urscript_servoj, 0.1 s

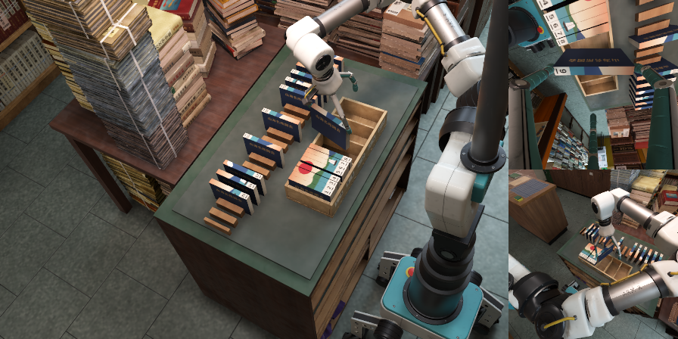R joints 121 41 -105 109 -75 103 -70, 438 -187 247, -7 -30 -95, 71 -69 16, 154, tips 0 -87 200, 77 45 200, -64 37 203. Torso joints 274. Base. Camera -18 717 1397, 40 -42 -81, -84 -52 -15
servoj([2.1156, 0.7185, -1.8407, 1.8992, -1.3161, 1.8015, -1.2271])
rq_move(31)
set_thumb([0.000, -0.087, 0.200])
set_index([0.077, 0.045, 0.200])
set_middle([-0.064, 0.037, 0.203])
set_torso([0.274])
set_base([0.000, 0.000, 0.0000])

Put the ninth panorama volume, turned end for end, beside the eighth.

servoj([2.1075, 0.7171, -1.8158, 1.9765, -1.3611, 1.7822, -1.3878])
rq_move(54)
set_thumb([-0.001, -0.078, 0.202])
set_index([0.067, 0.033, 0.203])
set_base([0.000, 0.000, 0.0001])
